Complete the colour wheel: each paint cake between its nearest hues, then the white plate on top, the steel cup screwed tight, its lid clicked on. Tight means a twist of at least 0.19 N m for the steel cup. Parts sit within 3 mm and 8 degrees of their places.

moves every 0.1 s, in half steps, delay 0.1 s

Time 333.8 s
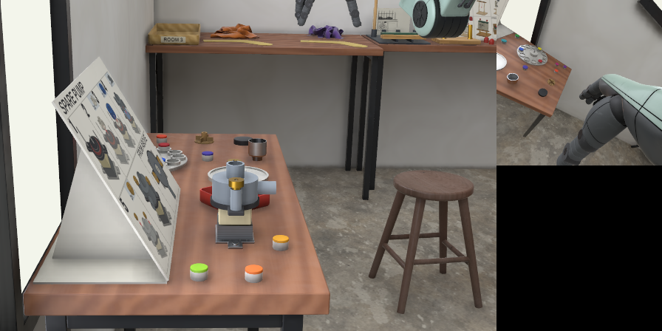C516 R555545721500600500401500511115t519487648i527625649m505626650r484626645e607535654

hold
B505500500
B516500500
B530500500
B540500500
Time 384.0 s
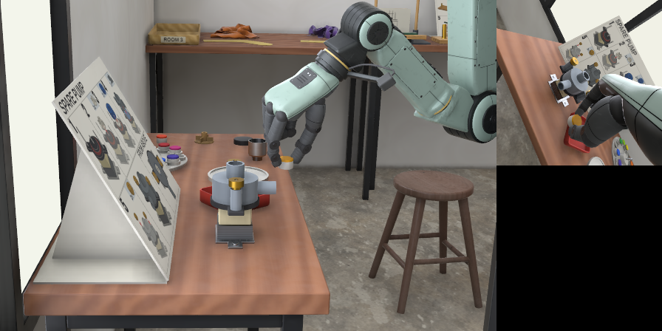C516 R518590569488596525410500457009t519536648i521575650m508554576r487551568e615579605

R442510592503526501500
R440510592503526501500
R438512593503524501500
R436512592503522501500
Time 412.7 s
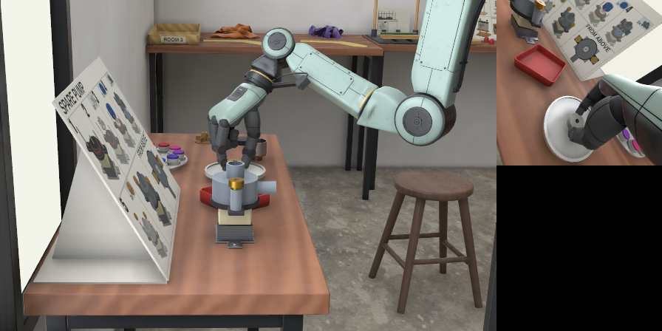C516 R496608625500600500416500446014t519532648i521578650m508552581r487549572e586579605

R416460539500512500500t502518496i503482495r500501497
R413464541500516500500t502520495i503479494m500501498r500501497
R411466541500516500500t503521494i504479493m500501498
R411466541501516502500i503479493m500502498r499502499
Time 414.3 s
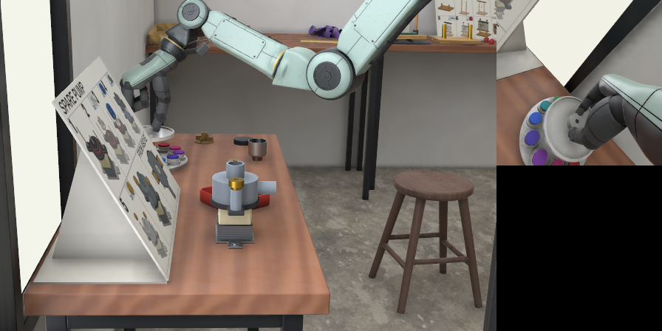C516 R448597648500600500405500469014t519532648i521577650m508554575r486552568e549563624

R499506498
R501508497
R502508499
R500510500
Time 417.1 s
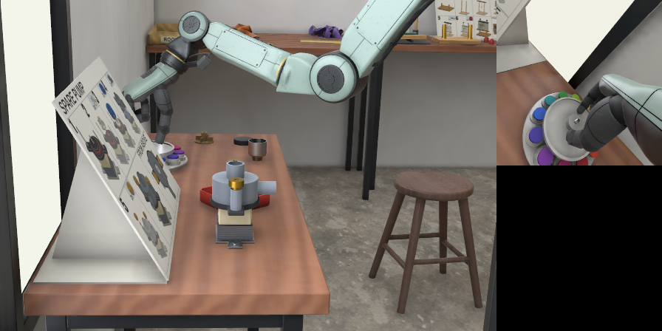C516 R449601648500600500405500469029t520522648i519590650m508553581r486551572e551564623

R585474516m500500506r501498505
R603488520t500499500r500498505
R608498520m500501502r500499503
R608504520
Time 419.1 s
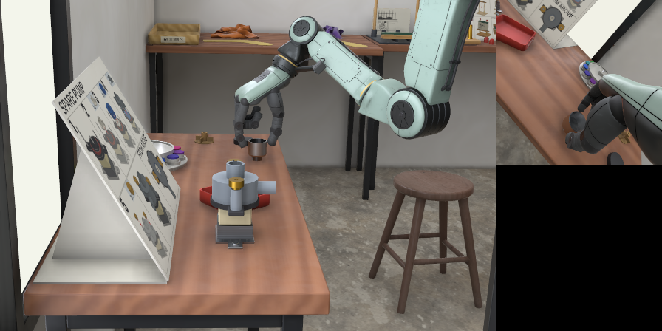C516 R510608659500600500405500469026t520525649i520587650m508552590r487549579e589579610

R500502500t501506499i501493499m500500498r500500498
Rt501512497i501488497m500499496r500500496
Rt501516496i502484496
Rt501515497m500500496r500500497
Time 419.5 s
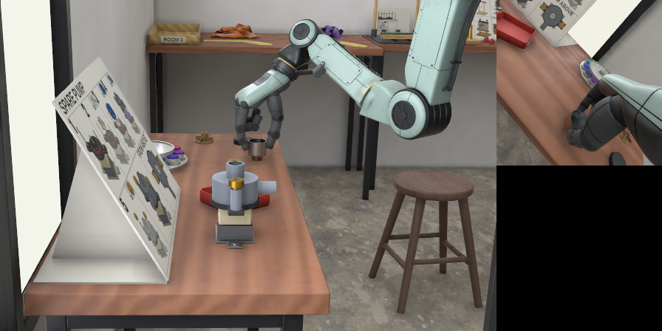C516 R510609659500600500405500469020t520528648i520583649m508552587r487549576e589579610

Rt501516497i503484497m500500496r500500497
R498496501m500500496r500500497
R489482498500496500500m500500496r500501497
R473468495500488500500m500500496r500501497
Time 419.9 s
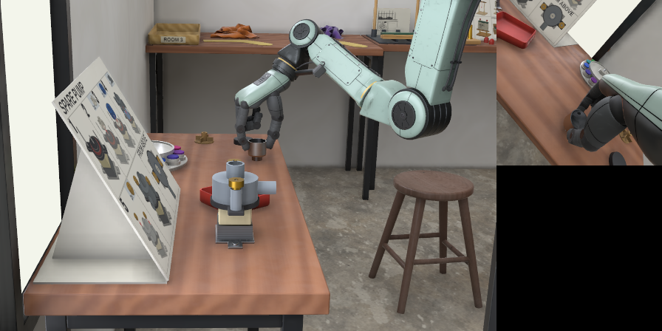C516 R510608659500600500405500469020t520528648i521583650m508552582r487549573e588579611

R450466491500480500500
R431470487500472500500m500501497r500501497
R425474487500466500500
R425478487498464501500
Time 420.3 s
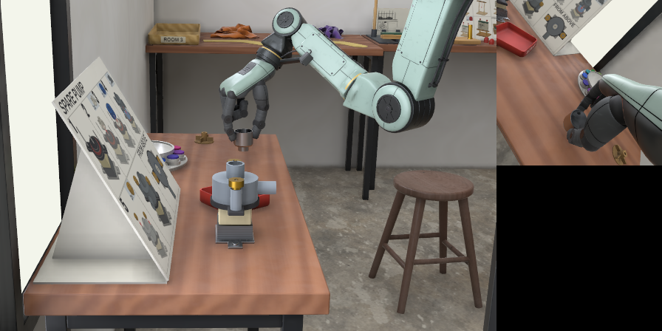C516 R498601657500600501412500453020t520528648i521583650m508552578r487550569e576575620

R429482488498464501500i501484496m500501498r500501498
R434484488500466500500
R436484487500466500500
R434482488499466503500
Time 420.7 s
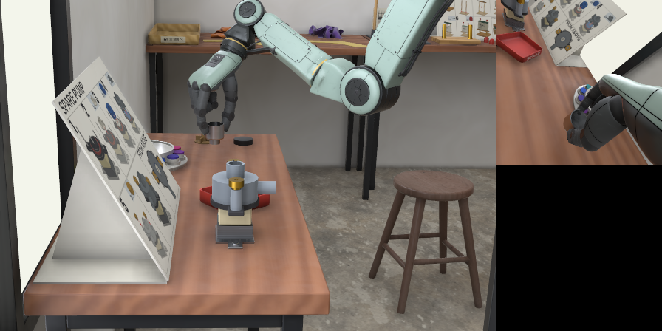C516 R483597654501600500428501431021t520528648i520583650m508554575r487551567e561568628

R434482488499464503500
R434484488500464500500
R429484488500466500500
R427484486501468502500
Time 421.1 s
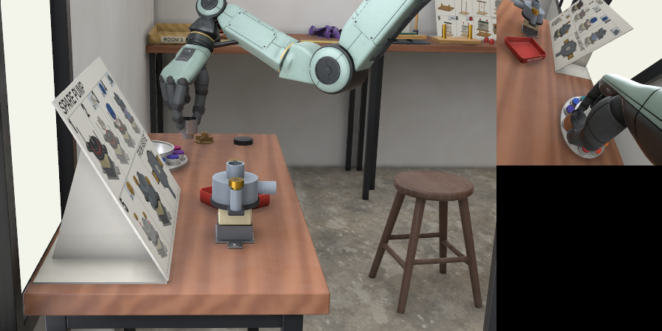C516 R468594651501600500450500414021t520528648i520583650m508554575r487551567e545556634

R429486486501470502500
R434488488501474502500
R445496490501482502500
R459506492501490502500
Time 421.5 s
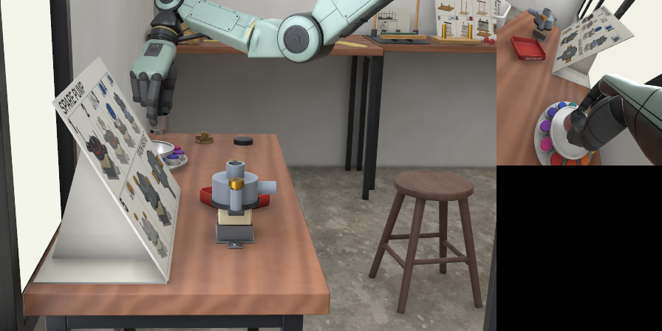C516 R452591649500600500470500405021t520528648i520583650m508554575r487551567e529541637

R476506494
R491502499
hold
hold
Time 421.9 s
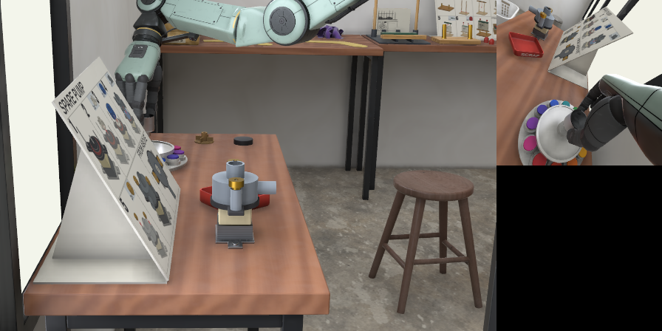C516 R448593648500600500472500404021t520528648i520583650m508554575r487551567e527537637

hold
R500502500
R500506500
R501506502
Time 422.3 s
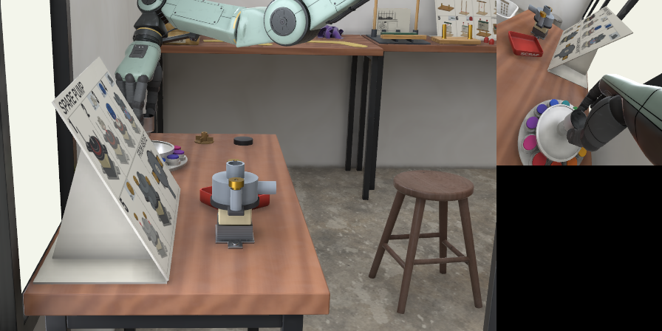C516 R448593648500600500472500404021t520528648i520583650m508554575r487551567e527538637

R501506502
R500508500
R500508500
R500508500
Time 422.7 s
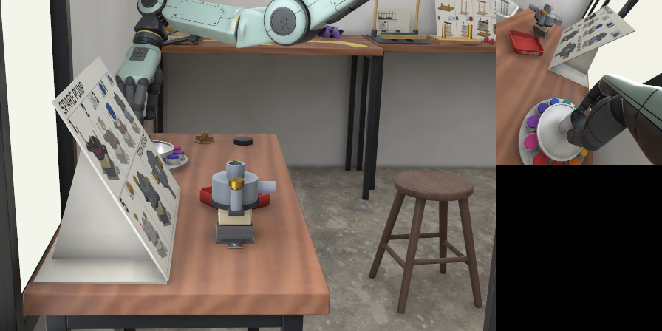C516 R448595648500600500472500404021t520528648i520583650m508554575r487551567e527538637

R500508500
hold
hold
hold
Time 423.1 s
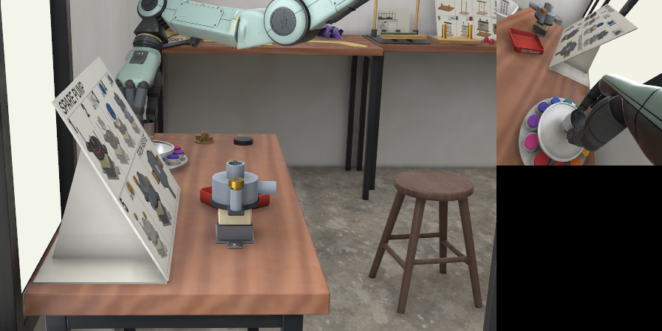C516 R448596648500600500472500404021t520528648i520583650m508554575r487551567e527538637

R500502500500504500500
R499500498500514500500t500514497i502485496
R499500498500530500500
R500502500500546500500t500513497i502486497
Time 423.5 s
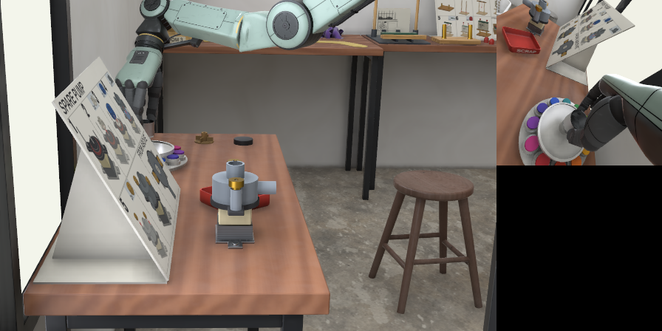C516 R448596648500600500457500410021t519528648i520583650m508554575r487551567e530542636

R500502500500560500500i502487497
R500502500500568500500
R500502500500572500500
R500502500500576500500i502487497
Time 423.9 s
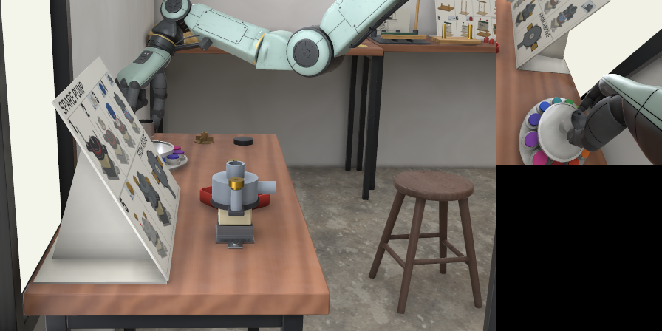C516 R448596648500600500422500437021t519528648i520583650m508554575r487551567e542556630

R500502500501578502500
R500502500501576502500
R500502500500572500500
R500502500502572499500
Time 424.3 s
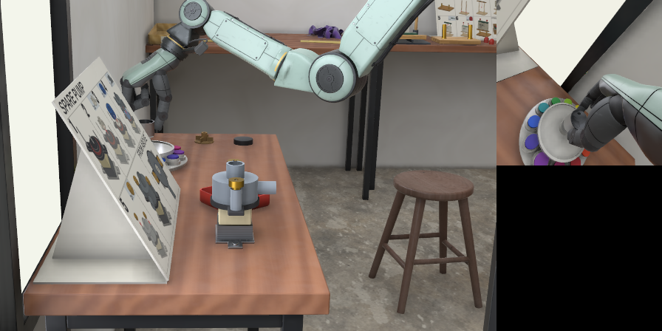C516 R448596648500600499400500496021t519528648i520583650m508554575r487551567e551565621

R500502500502572499500t502512498
R500502500502570499500
R500502500502568499500
R500502500502568499500
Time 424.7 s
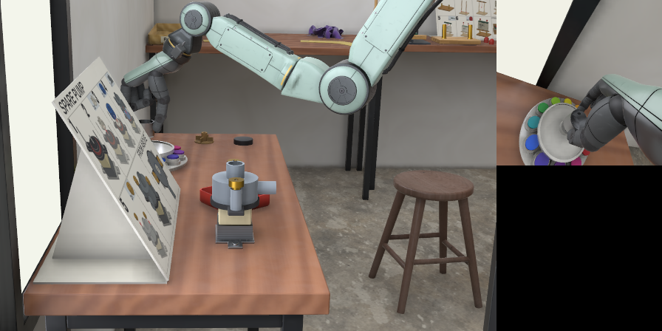C516 R448596648500600499409500542021t519528648i520583650m508554575r487551567e554568613

R500502500502570499500
R500502500502570499500
R500502500502572499500
R500502500501574497500
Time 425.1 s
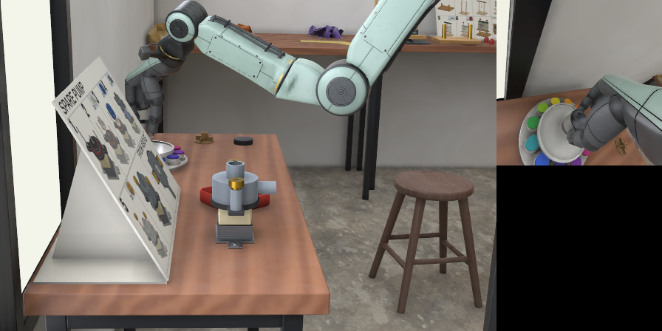C516 R448596648499600500444500583021t519527648i520583650m508554575r487551567e549566608

R500502500501576497500
R500502500501580497500
R500502500499576498500t502513498i501489498
R500502500499566498500
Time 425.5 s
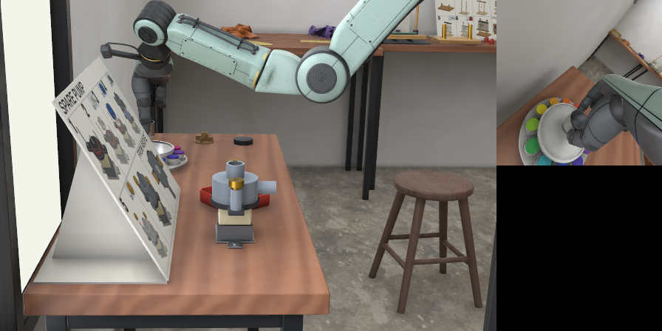C516 R448596648499600500499500600021t519527648i520582649m508554575r487551567e536558606

R502500499501546497500
R502500499501520497500
hold
R500502500
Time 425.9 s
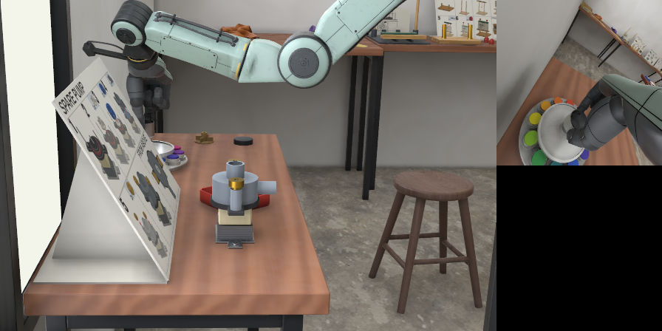C516 R448596648500600500519500598021t520528649i520583650m508554575r487551567e531553606

hold
hold
R500502500500498500500t501506499i501494499
R500502500500496500500t500499500i500499500
R500502500500494500500i500501500
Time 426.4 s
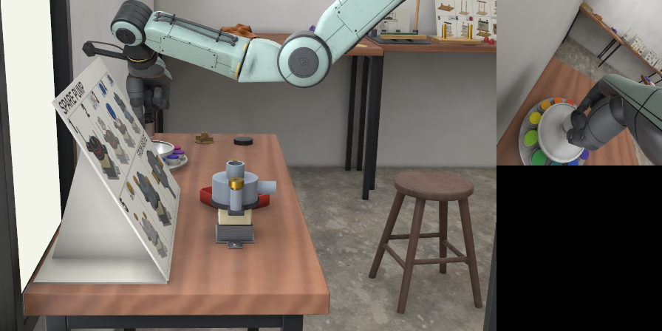C516 R448596648500600500518500598022t520527649i520583650m508554575r487551567e531553606

R500502500500490500500
R500502500500478500500t500499500i500501500
R498500501500462500500i500501500
R500500500500442500500t500495500i500505500m500500501r500500501
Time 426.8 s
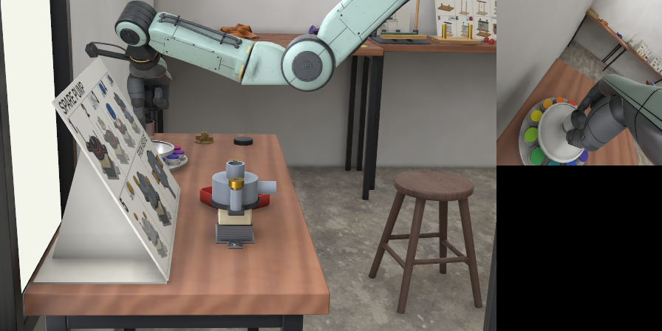C516 R448597648500600500505500600024t520525649i520585650m508554575r487551567e536557606

R500500500498428501500t500495500i500505500m500499506r500498506
R500500500498422501500t500497500m500498509r500497508
R500498500501424502500m500498509r500497508
R500500500501426502500m500500507r500499506
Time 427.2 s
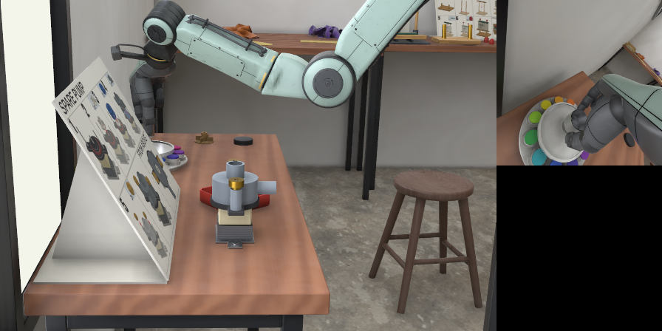C516 R448596648501600500453501588030t520521649i520590650m508552583r487549574e548565608

R500500500499428503500m500501505r500500504
R500500500498430501500r500500503
R500500500498430501500r500500502
R500500500498430501500t499501500
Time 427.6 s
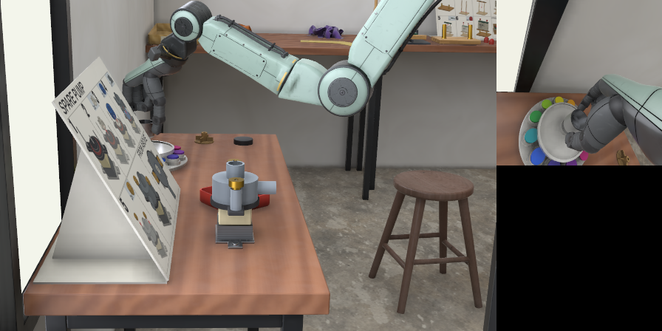C516 R448596648501600501414500551031t520521649i520590650m508552589r487548579e553568613

R500500500498430501500
R498500501498430501500m500500501
R500500500498430501500
R500498500496430501500
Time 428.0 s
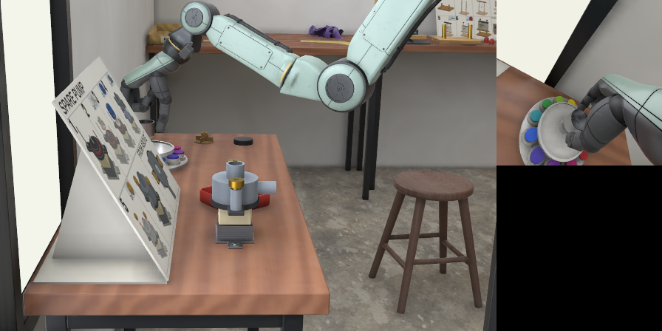C516 R448596648501600501400501500030t519522649i520590650m508552589r487548580e552566620

R500500500496428501500
R500500500498424501500
R500498500497424499500
R499498498497424499500
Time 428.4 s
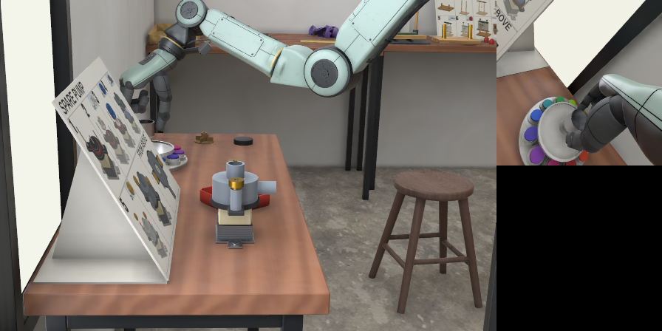C516 R448597648499600501415500447030t519522649i520590650m508552590r487548580e543557629

R500498500499424498500
R500498500499430498500
R499496498497442499500
R501496497497464499500
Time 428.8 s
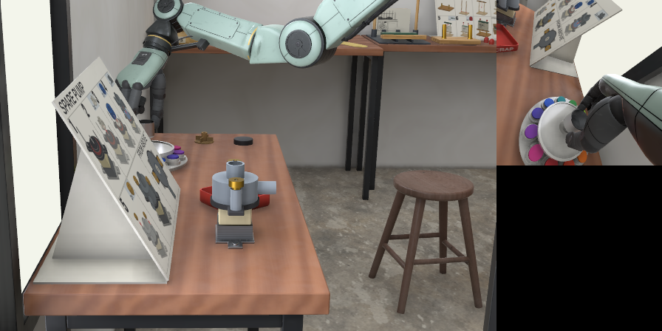C516 R448597648500600500455500411030t519522649i520590650m508552590r487548580e531543636

R500496500500488500500
hold
R502500499
hold
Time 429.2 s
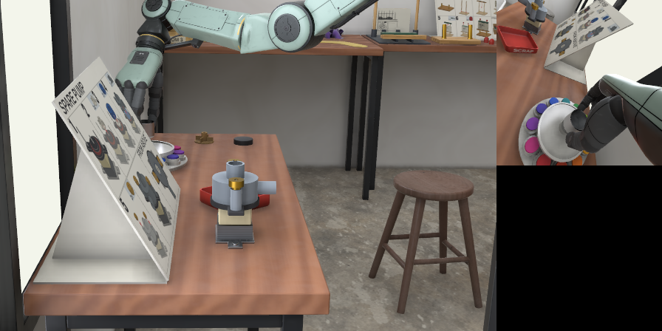C516 R448596648500600500464500407030t519522649i520590650m508552590r487548580e529541637

Rt500501500i499499500
Rt500505500i500495500
R500500500500504500500t500508500i500492500
Rt500510500i500495500
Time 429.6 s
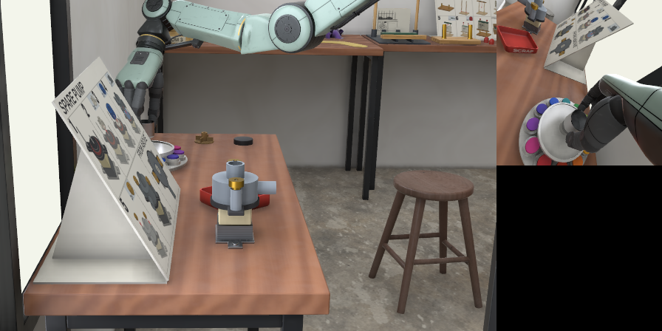C516 R448596648500600500464500407026t519525649i520587650m508552590r487548580e530541636

R500500500500506500500t500499500i500495500
R497500499500510500500t501502499
R499500498500516500500t501508498i501491498m500500497r500501497
R500500500500534500500t501515497i502487497m500499496r500500496
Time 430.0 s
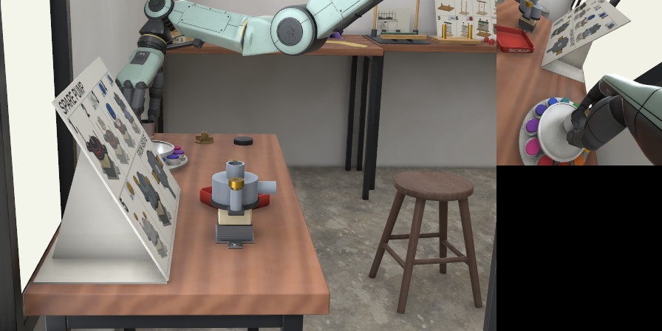C516 R448596648500600500458500409023t519526649i520583650m508552590r487548580e532544636

R500500500500556500500t502515497i502487497
R500500500500572500500t502516497i502487497m500500496r500500497
R500500500500578500500m500500496r500500497
R500500500500578500500m500500496r500500497
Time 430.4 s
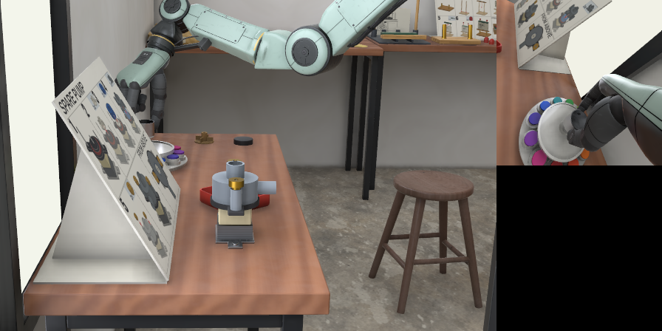C516 R448596648500600500423500437020t519528648i520582650m508552584r487549575e543557629

R500500500501576502500m500500496r500501497
R500500500503574501500m500500496r500501497
R502500499502572499500
R500500500500570500500t503515497m500501497r500501497
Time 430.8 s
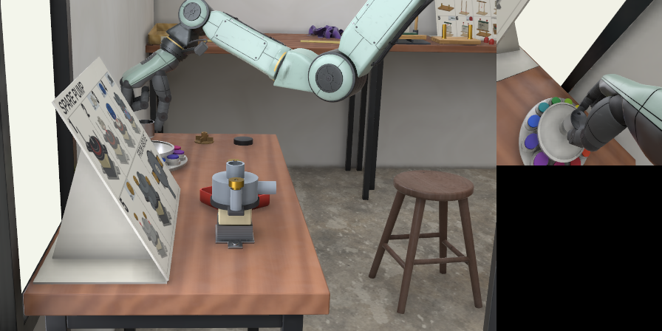C516 R448596648500600500401500489020t518528649i520583650m509552579r487549571e552566620

R500500500502570499500
R500500500502570499500
R499500498502568499500m500501498r500502498
R499500498502568499500
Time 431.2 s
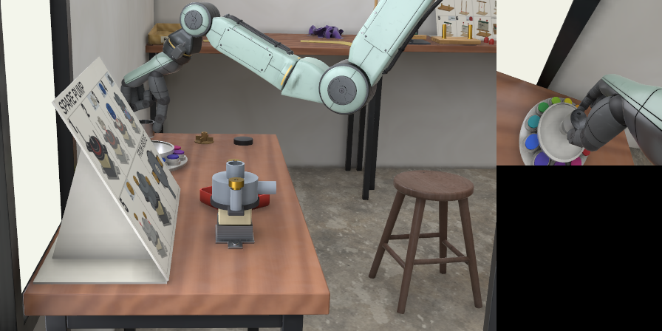C516 R448596648500600499409500541021t519528649i520583650m509553577r487550569e554568613

R500500500502570499500
R500500500502572499500
R499500498501574497500
R499500498501576497500
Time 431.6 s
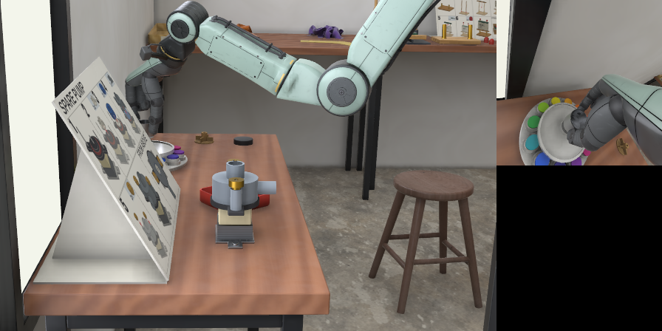C516 R448596648499600499443500582021t519528649i520583650m509554575r487552567e548566608

R500500500501578497500
R500500500501580497500
R499500498501576496500
R499500498501566496500
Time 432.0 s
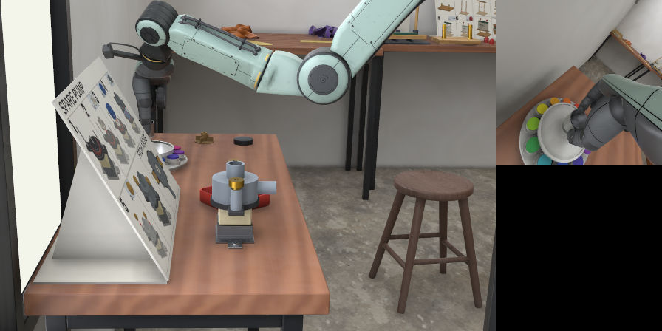C516 R448597648498600499499500600021t519528649i520583650m509554575r487552567e535557606

R500500500501546497500
R500500500501522497500
hold
hold
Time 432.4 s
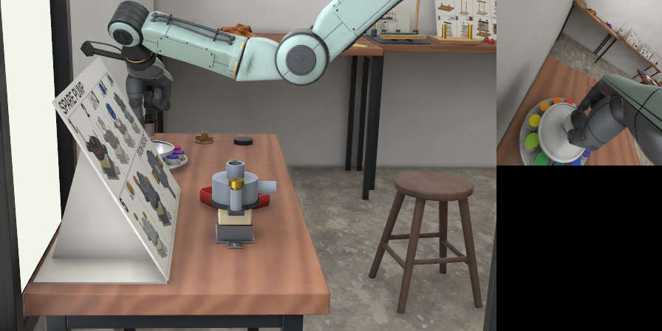C516 R448597648499600501527500596021t519528649i520583650m509554575r487552567e529552606

R500500500499496498500t503511498i501490498
Rt501504499i500497499
R500500500500494500500t499500500i500501500
R500500500500490500500t499499500
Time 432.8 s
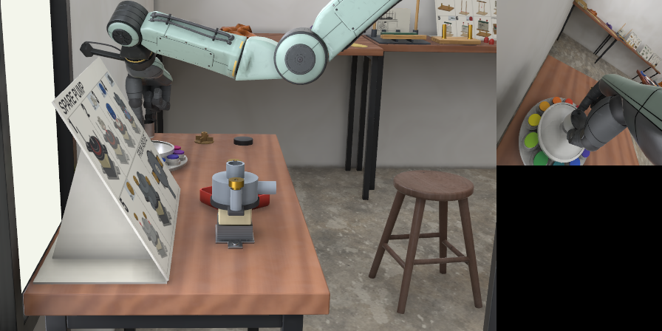C516 R448597648500600500523500597023t519527649i520584650m509554575r487552567e530552606

R500500500500478500500
R500500500500460500500t500499500i500501500
R500500500500440500500t500497500i500503500
R500500500500426500500t500494500i500506500m500499504r500498504
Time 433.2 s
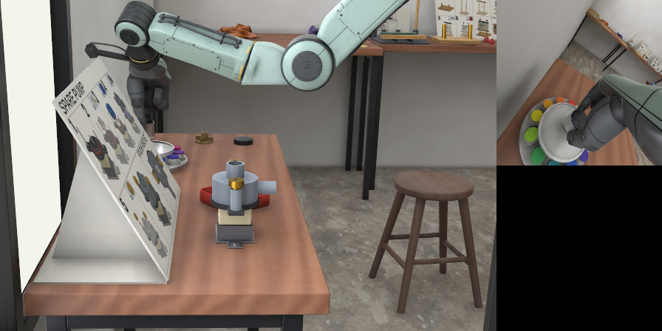C516 R448596648500600500501500600025t519526649i520586650m509554575r487552567e537558606

R500500500500422500500t500496500i500504500m500499507r500497507
R500500500499424503500m499501508r500497508
R500502500499426503500t501500500m499500507r500499507
R500500500498428501500m500500506r500499505
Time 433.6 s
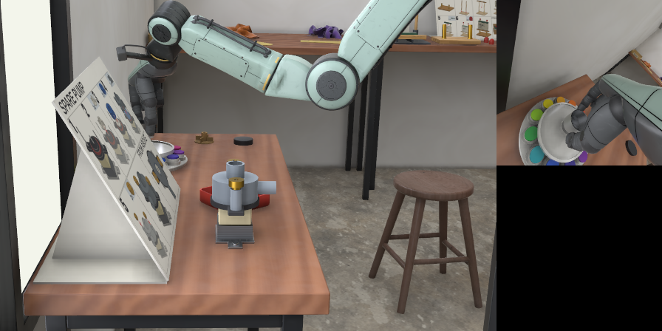C516 R448596648500600500446500584031t519521649i520590650m508554583r487549575e549566609

R500500500498428501500m500499505r500500504
R500500500499430503500t500501500
R500500500499430503500m500500502
R499500498498430501500
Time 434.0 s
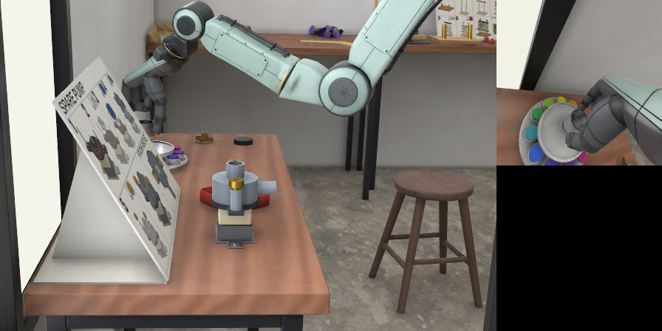C516 R448596648500600501410500544030t520522649i520590650m508553589r487549579e554568614

R499500498498430501500m500500501
R500502500498428501500
R500500500498428501500
R500498500497428499500
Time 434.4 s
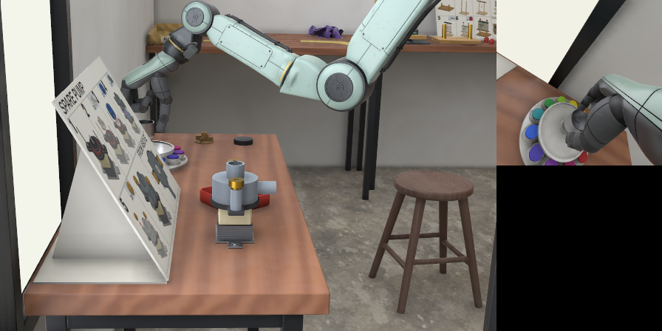C516 R448597648500600501400500492030t520522649i520590650m508552589r487549580e551565621

R500498500497426499500
R500500500497424499500
R499500498497424499500
R500498500497426499500
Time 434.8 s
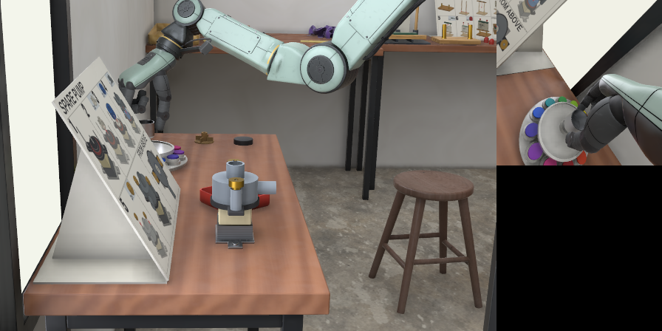C516 R448597648500600501420501439030t520522649i520590650m508552590r487549580e541555630

R500498500497430499500
R500498500497436499500
R501496497500454500500
R501496497500480500500
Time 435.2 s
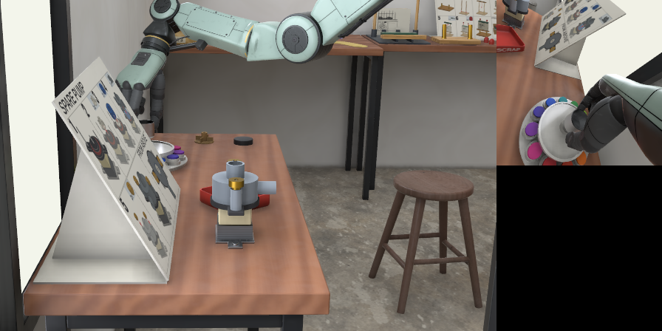C516 R448597648499600500462500407030t519522649i520590650m508552590r487549580e530542636

hold
hold
hold
Rt500503500i500496500
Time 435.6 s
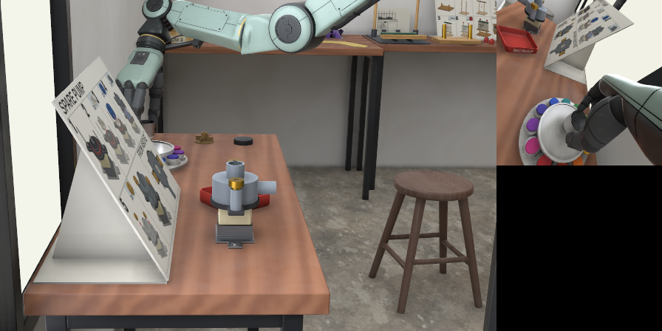C516 R448596648500600500464500407030t520522649i520590650m508552590r487549580e529541636

R500502500500502500500t500507500i500493500
R500500500500504500500t500510500i500490500
R500500500500506500500t500504500i500495500
R500500500500510500500t500501500i500498500
